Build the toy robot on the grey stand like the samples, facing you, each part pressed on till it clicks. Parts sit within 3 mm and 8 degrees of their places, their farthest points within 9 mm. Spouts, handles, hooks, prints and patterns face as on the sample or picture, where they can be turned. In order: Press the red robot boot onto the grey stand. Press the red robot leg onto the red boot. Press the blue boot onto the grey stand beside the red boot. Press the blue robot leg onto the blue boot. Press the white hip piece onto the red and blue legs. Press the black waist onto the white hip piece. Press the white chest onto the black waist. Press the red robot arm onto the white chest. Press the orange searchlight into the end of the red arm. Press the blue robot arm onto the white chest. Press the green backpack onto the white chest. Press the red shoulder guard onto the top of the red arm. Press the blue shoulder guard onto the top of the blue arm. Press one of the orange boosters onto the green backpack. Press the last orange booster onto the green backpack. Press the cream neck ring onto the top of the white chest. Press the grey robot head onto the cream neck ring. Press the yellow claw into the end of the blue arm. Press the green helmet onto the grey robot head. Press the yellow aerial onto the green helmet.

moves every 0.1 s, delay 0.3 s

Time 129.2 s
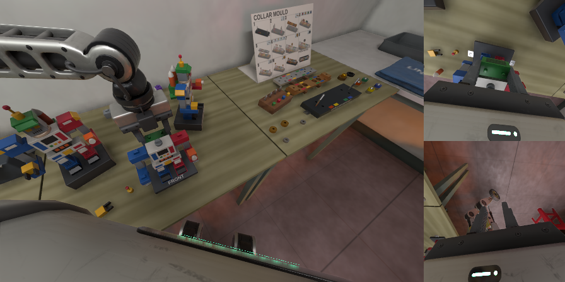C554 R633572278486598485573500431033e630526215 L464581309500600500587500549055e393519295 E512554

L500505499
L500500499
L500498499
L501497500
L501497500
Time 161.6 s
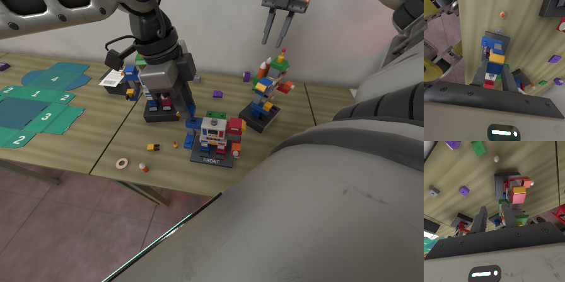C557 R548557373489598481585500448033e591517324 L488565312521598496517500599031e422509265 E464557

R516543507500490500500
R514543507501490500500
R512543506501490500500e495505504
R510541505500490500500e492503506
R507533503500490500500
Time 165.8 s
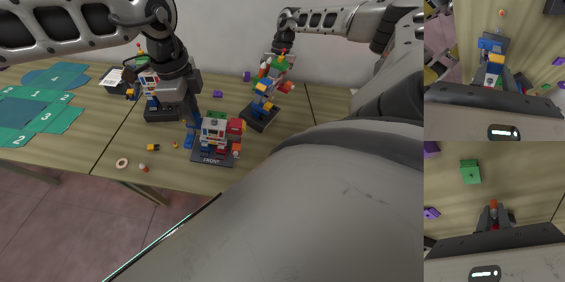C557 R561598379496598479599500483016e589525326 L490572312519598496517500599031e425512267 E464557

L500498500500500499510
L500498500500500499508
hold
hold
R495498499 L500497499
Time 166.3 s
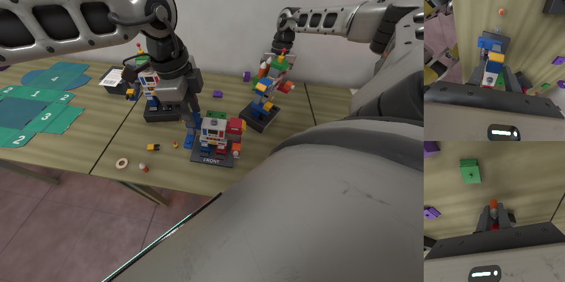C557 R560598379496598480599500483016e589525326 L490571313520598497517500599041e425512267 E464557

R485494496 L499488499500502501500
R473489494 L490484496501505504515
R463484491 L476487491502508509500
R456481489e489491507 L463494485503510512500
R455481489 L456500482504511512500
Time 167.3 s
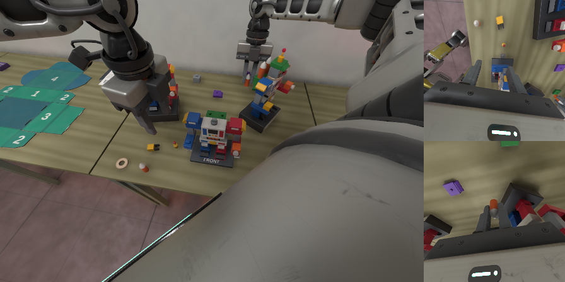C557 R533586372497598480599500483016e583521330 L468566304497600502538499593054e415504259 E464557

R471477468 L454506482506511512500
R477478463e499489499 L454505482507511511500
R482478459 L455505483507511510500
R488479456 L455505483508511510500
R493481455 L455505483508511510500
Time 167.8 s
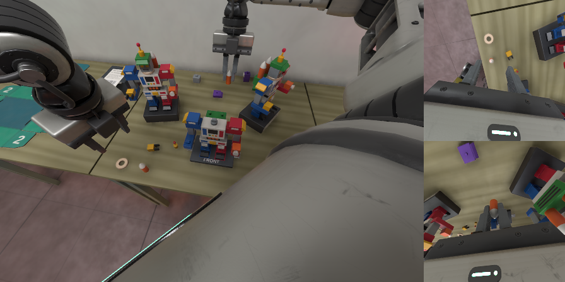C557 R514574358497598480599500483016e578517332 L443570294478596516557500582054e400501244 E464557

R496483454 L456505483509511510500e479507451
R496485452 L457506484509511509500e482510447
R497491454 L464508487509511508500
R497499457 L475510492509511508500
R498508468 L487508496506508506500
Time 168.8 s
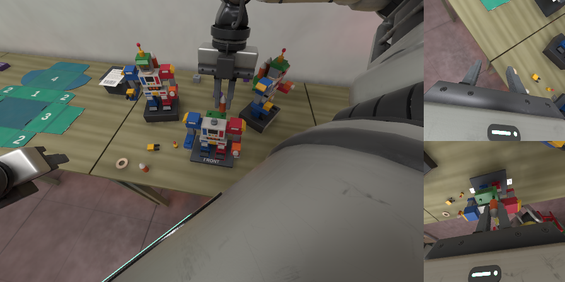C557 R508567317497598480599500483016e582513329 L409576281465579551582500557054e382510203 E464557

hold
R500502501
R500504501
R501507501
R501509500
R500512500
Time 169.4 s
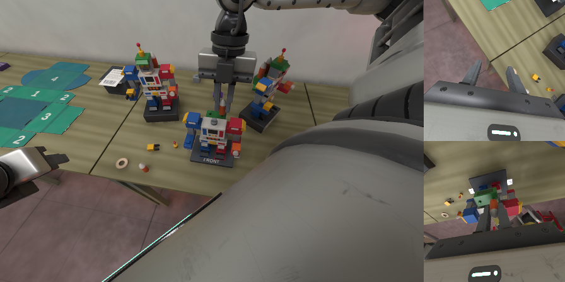C557 R508568317497598479599500483016e582514329 L409576281465579551582500557054e382510203 E464557

R500514500
R500517499500500500500
R500520498e499502501
R499516497
R499508497
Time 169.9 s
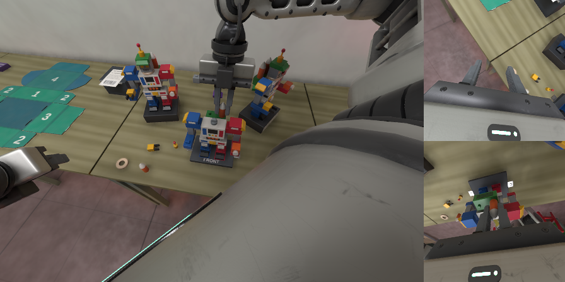C557 R508571318496598480599500483016e582515330 L409576282464578551582500557054e382510204 E464557

R499503498
R500498498
R500496498
R500495498
hold
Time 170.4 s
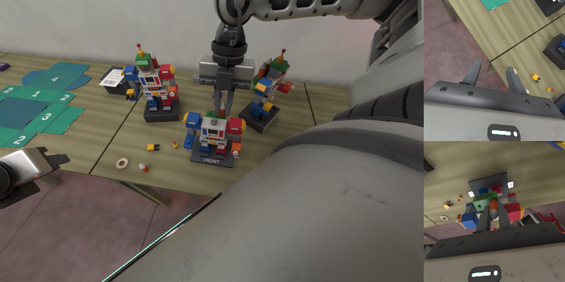C557 R508572317497598481599500483016e582515329 L409577281465579551582500557054e382510204 E464557

hold
R500496500499500500510
R500496500499500500509
R500496500
hold
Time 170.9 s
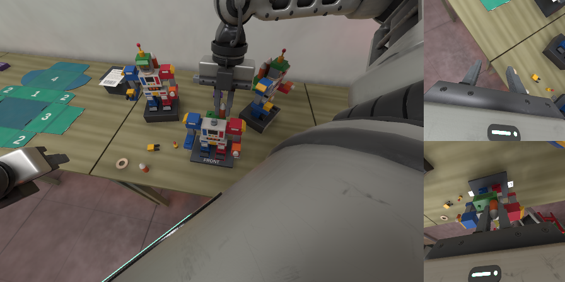C557 R508572317497598481598500483016e582515329 L409576281465579551582500557054e382510203 E464557

R500499500
R500492500
R499482499500499501500
R496473497500497500500
R492470494501494500508
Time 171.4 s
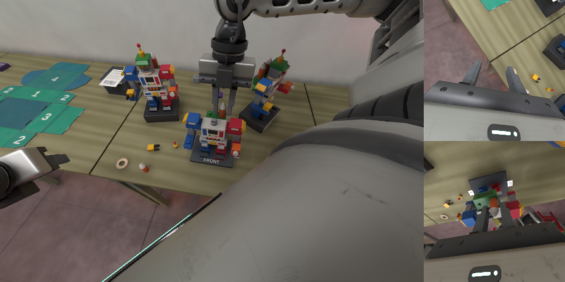C557 R508570317497598480599500483025e582514329 L409577281465579551582500557054e382510204 E464557

R481483486502492500500
R472500478503492499500e464481512
R467515475503492499500e456484513
R466522476503493500500e453490512
R466526477503493501500
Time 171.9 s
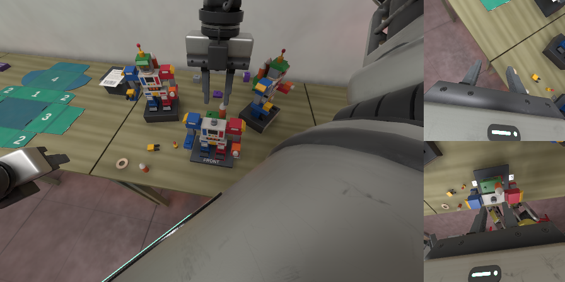C557 R502559313498598482600500492033e577509331 L409577281464579551582500557054e382510204 E464557

R464527479503492501500
R463528482503492501500
R462528485503493501500
R461528488503493501500
R460527490503492501500
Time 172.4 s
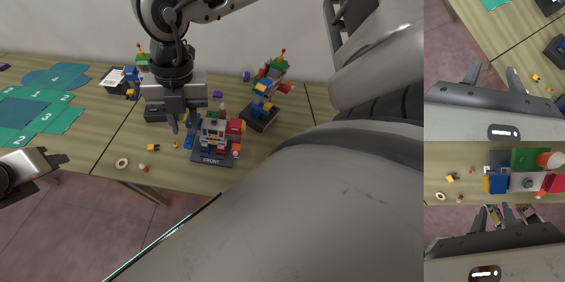C557 R483572300501599488600500507033e550504337 L409576281464579551582500557054e382510204 E464557

R459527493504492501500
R458527495504493501500e455512488
R460527496503492502500e459514486
R463527497503492502500
R473524498503493501500
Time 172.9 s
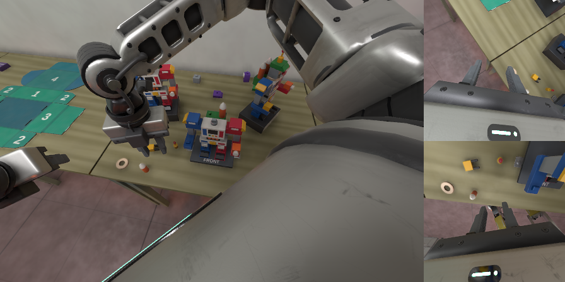C557 R462586294502600495598499521033e522509335 L409576281464579551582500557054e382510204 E464557

R484518499503493501500
R493509501
R498503501
R500501501500500501500
hold
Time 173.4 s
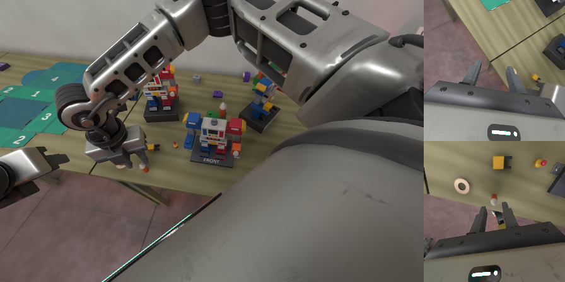C557 R448598293501600500594500534033e505517328 L409576281465579551582500557054e382510204 E464557

hold
R501507500
R501514501
R501519501
R500519500
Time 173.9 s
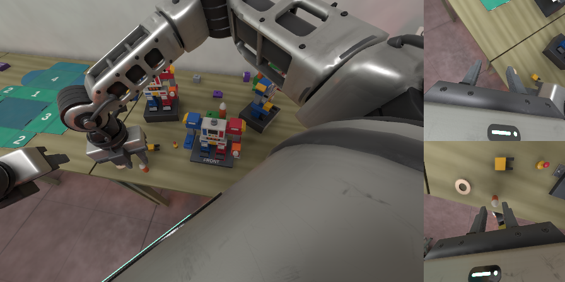C557 R447599293500600500594501534033e505517328 L409576281465579551582500557054e382510204 E464557

R500516500
R500512500
R500507500 L500499500
R500504500
hold
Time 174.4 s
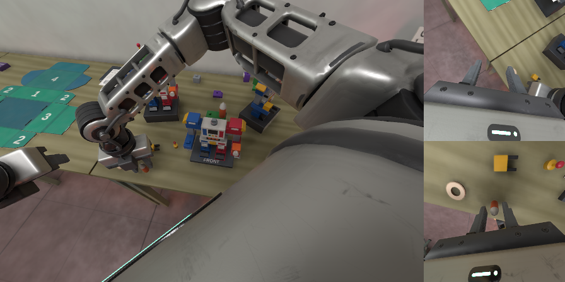C557 R448608293500600500594500534033e504522328 L409576281465579551582500557054e382510204 E464557

hold
R500500501500500500467
hold
hold
hold
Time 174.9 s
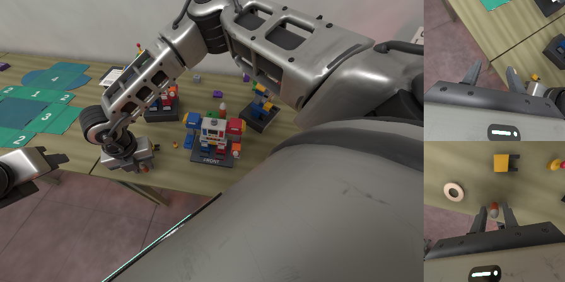C557 R448610293500600500594500534032e503524328 L409576281465579551582500557054e382510203 E464557

R500498500500499500500
R501489500500497500500
R501478500500494500500
R503463501500492500500
R507452503500492500500 L500502501
R513449506500492499500 L505508506
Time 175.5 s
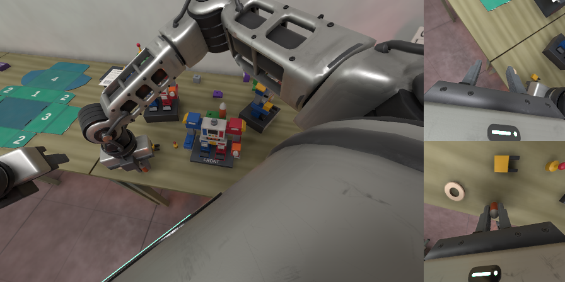C557 R448608293500600500593500536016e504523328 L409576281465579551582500557054e382510203 E464557

R519451509500492499500 L510515511
R525455513500493500500 L515523517
R531460516500493500500e540477509 L519528521e507511545
R537467519500492499500e545482509 L521530523
R542472521500492499500e550489508 L520530523
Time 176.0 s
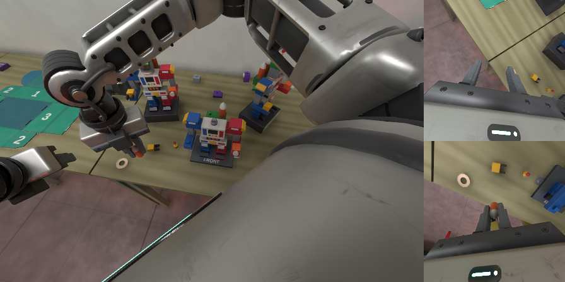C557 R453584296500600500587500550016e513509331 L411580284465579551582500557054e382511209 E464557

R545478522500492499500e555495507 L520531522
R546483523500492500500e557500504 L518530520
R547487524500493500500e558504500 L513525514
R548492524500493499500 L508520508
R544500522500492499500 L504511503
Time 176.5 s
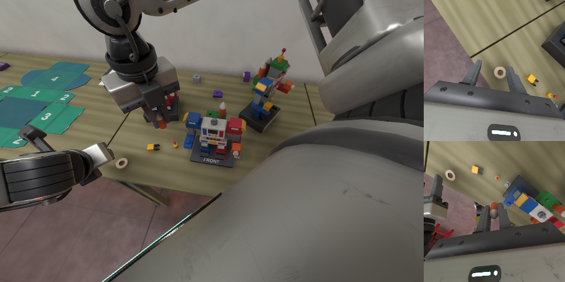C557 R474566306500600500579500562016e539501336 L422596296464579550582500558054e387520232 E464557

R537508519500492499500 L501503501
R524515512500493499500
R510517505500493499500
R502511502
hold
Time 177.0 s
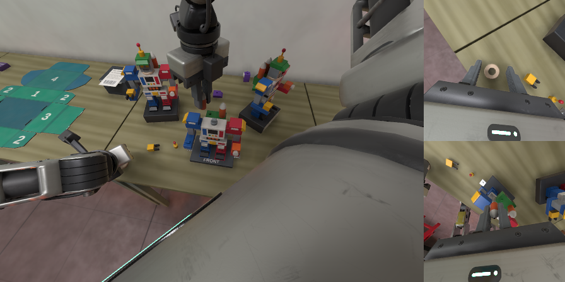C557 R497564318499600500569501572016e568507334 L426604300464579551582500557054e391527239 E464557

hold
hold
R500502500501500501500 L500505500
R500504500 L500509500
R500507500 L500512499
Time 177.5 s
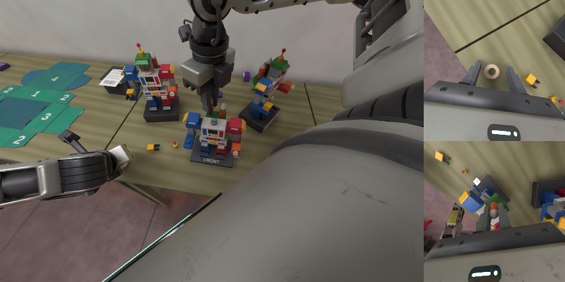C557 R500568320500600500564500577016e571510334 L426604300465579551582500557054e391527239 E464557

R500509500 L500512499
R500512500 L500510500
R500513500 L501507501
R500517499 L501505500
R501520499 L500503501500500499460
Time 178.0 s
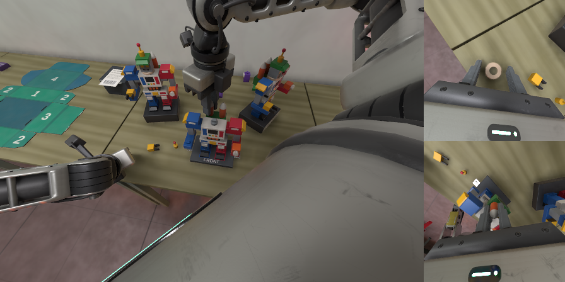C557 R500572320499600501564500577016e571511334 L425609300464579551582500557054e391530239 E464557

R502515498 L499501501500500500460
R502509497e498499500 L499499501499500500460
R502504497 L500493501499500500490
R502499498 L500484501500500500490e498486499
R501498498 L500475500500500500490
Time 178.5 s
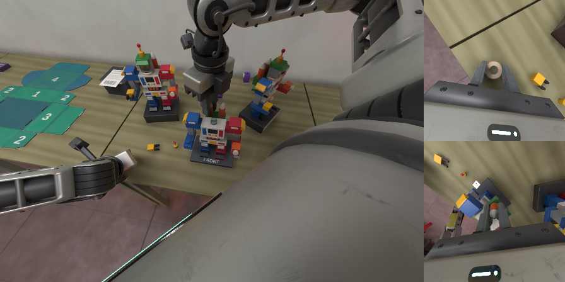C557 R500573321498600502565500576017e571512335 L426611300465579551582500557035e391532240 E464557

R501497499 L500471500
R501496499 L500480500
hold
hold
hold
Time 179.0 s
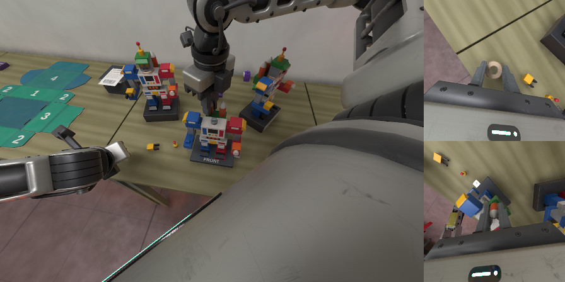C557 R500572320499600501564500576016e571511334 L426599300465579550582500557035e391524238 E464557

L500500499
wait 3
R500497500499499499510
R500497500499499499508
hold
hold
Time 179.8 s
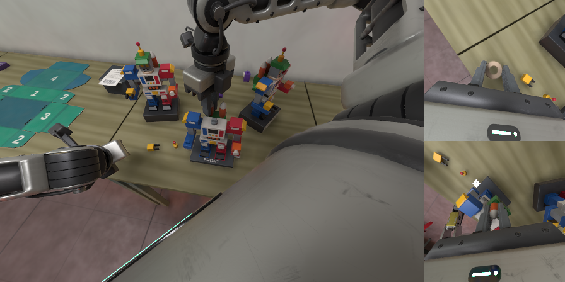C557 R500572320499600501565500576016e571511334 L426599300465579550582500557035e390523238 E464557

R500495500 L505497499500502500500
R501486499 L514490497500507500500
R500478502501503501500 L524481495500511500500
R498472508502507503500 L535473492500512500500e505482507
R495477520504511504524 L542469489500511500500e511479514
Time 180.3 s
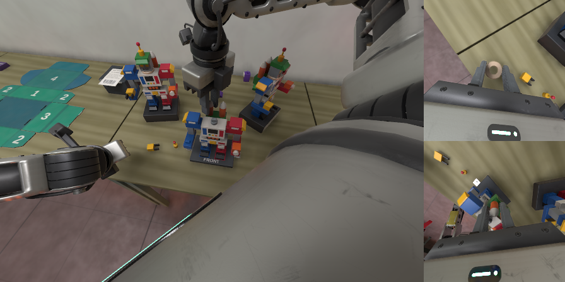C557 R500569320500600500564500577024e571510334 L427598299466579551583500555035e390523238 E464557

R492490537506514505500 L544468488500511500500e512479515
R490505548507515506500 L544468490500512500500e515480516
R489515552507515506500 L545469494500512500500e520480519
R489521553508515505500 L548471499500511500500e526481524
R489524553509515505500 L550474503500512500500e527482524
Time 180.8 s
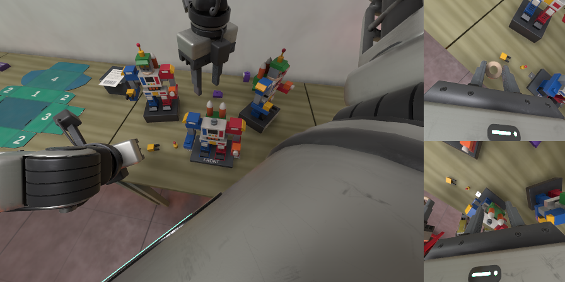C557 R497560331494599508577500564048e573508332 L447583294478579557593500536035e394515243 E464557

R489525552509515505500 L550476509500512500500
R490526552509515504500 L550480515500512500500
R490526552509515504500 L549484521500512499500
R490525552510515503500 L548487525500512499500e532496519
R490525552510515503500 L547490527500512499500e532497517
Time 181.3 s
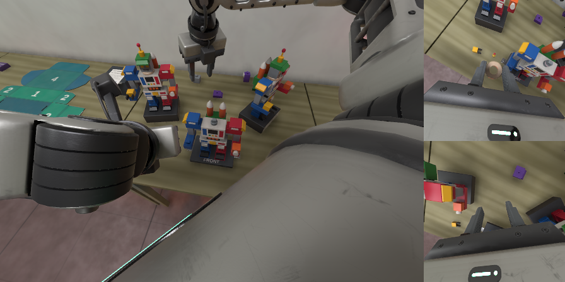C557 R492572359489596524592500540048e569512335 L474569296491579561599501515035e408505255 E464557

R491525551510515502500 L545494528501512500500
R491526551510515502500e466511507 L535501522501511500500
R491525551510515501500 L521507514501511499500
R491524550510515500500 L509509506501509499500
R492525547510515500500 L502505502
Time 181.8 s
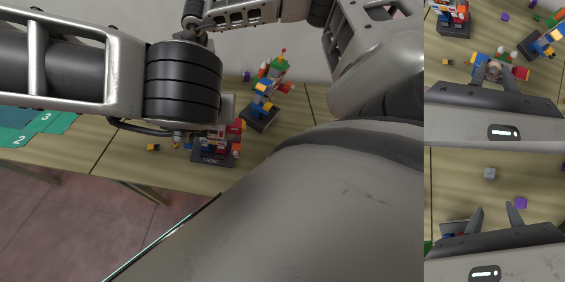C557 R487585387495590543599500513048e557518339 L499564309504579561600500493035e425503265 E464557

R494523537510514500500
R497520524509513499500 L500500500
R498513512506510499500
R499506505503505500500
hold
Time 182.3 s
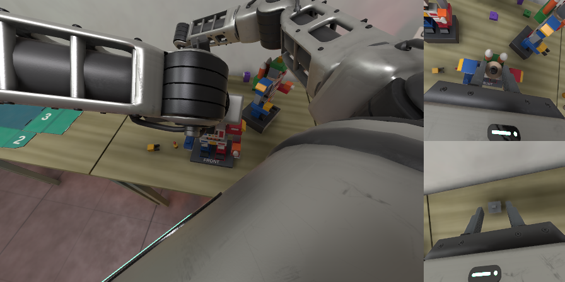C557 R483598411509581557599500485048e536528340 L503566312511578561599500483035e428506267 E464557

hold
hold
L500504500499500501500
L500507500
L500508500
L500506500
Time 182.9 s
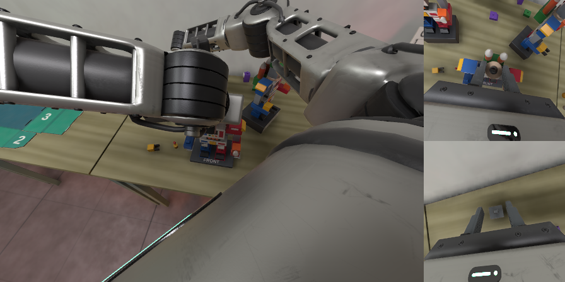C557 R483600413513579560598500478048e530531339 L503566312511578561599500483035e428506267 E464557

L500503500
hold
hold
R500506499 L500501500
R500512499 L500502500
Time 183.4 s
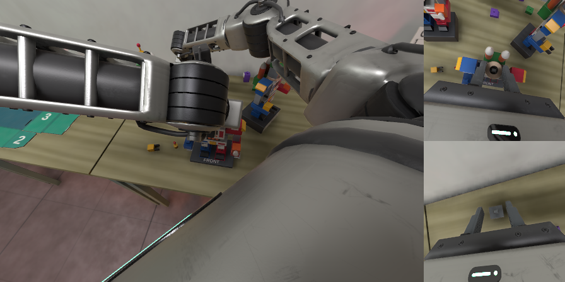C557 R483600413513579560598500478048e530531339 L503569312510579561599500483035e428508268 E464557

R500515500500501499500 L500504501
R500515500 L500505500
R499512500 L500504500
R500509500 L500504500
R500505500 L500503500
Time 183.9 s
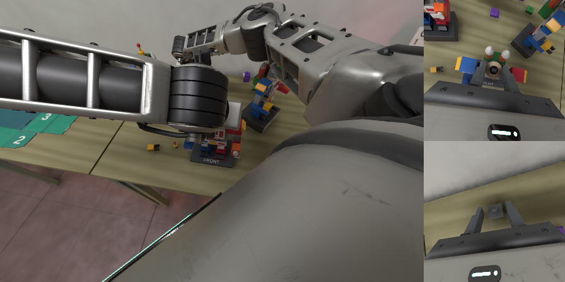C557 R483604413514579560597500478048e528534338 L503570312510579561599500483035e428508268 E464557

R500504500 L500502500
hold
hold
R500500500500500500460
R500500500500500500460
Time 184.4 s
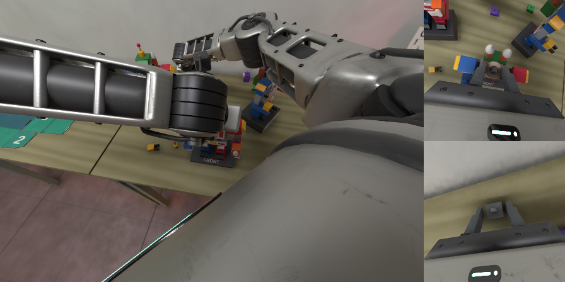C557 R483609413514579560597500478048e526537337 L503572312510579561599500483035e428509268 E464557

R500500500500500500460
R500500500500500500490
R500498500500500500490
R500492500500500500490
R500484500
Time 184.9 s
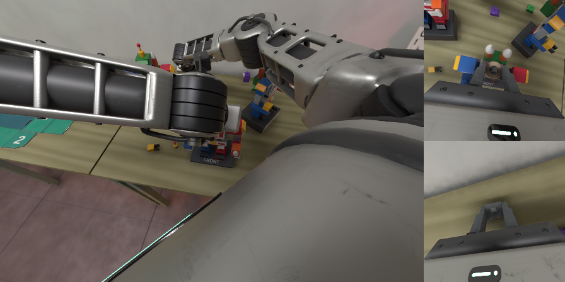C557 R483609413514579560597500478033e526537337 L503572312510579561599500483035e428509268 E464557

R500475500
R500471500
R500481500
R501494500500500500500
hold
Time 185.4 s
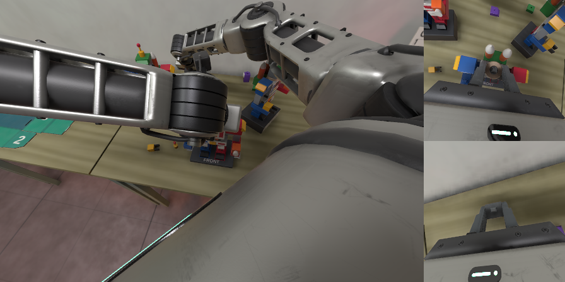C557 R483601413514579560597500478032e528533338 L503572312510579561599500483035e428509268 E464557

hold
L500501500500500501511
hold
hold
hold
